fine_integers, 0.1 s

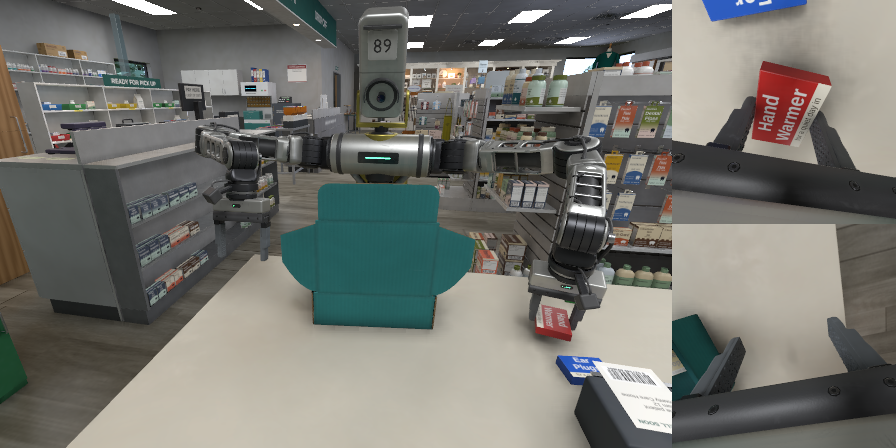R 486 -248 135, 18 1 -98, 3 -100 0, 89. L 443 394 39, -24 6 -97, -25 -97 0, 57. Base. Camera 1085 98 446, -91 -21 -35, -22 97 0
48641,-24801,13530,-31231,-414,-2816,8883,44329,39434,3855,-30596,3871,3845,5703,0,0,0

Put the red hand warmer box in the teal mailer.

48589,-24815,13564,-31228,-413,-2830,8883,41174,39441,6922,-30857,550,3229,5479,-20,3,1
